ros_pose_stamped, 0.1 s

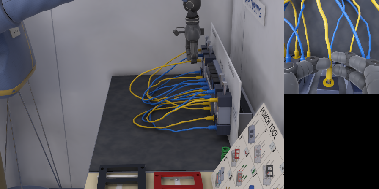R 908 70 165, 3 0 -100, -4 100 0, 1, tips 0 -13 159, 15 8 160, -15 12 160. Base. Camera 774 -1792 821, -5 91 -40, 100 4 -3
pose: {position: {x: 0.9083, y: 0.0703, z: 0.1647}, orientation: {x: -0.019, y: 1.000, z: 0.002, w: 0.014}}
gripper: {position: 0.0007}
thumb: {thumb_x: 0.0000, thumb_y: -0.0131, thumb_z: 0.1588}
index: {index_x: 0.0152, index_y: 0.0079, index_z: 0.1602}
middle: {middle_x: -0.0152, middle_y: 0.0123, middle_z: 0.1598}
base: {forward: 0.0000, left: 0.0000, turn_left: 0.000}

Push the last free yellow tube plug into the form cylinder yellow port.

pose: {position: {x: 0.9114, y: 0.0708, z: 0.1652}, orientation: {x: -0.019, y: 1.000, z: 0.002, w: 0.015}}
gripper: {position: 0.0006}
thumb: {thumb_x: 0.0000, thumb_y: -0.0076, thumb_z: 0.1553}
index: {index_x: 0.0152, index_y: 0.0031, index_z: 0.1575}
middle: {middle_x: -0.0152, middle_y: 0.0092, middle_z: 0.1585}
base: {forward: 0.0001, left: 0.0000, turn_left: 0.000}
